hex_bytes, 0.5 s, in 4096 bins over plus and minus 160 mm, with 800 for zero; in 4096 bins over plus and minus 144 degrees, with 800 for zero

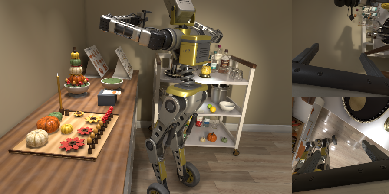R 305 174 1765, 0 100 0, 71 0 71, 110. L 22 -12 1688, 63 -1 78, -9 99 9, 110. Base. Camera 520, 1 34 94, 100 -4 0

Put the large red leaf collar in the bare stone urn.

8008008008008008000004017F05678DD6A945A000800800800
